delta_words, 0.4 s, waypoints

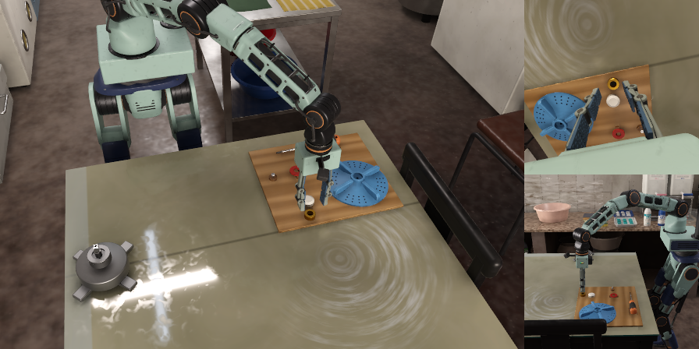R 148 936 843, 2 100 -3, -95 1 -32, 51. Base. Camera 1009, 1 71 71, 100 -2 0

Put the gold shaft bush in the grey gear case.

R left 4 down 36 near 5 B500500500
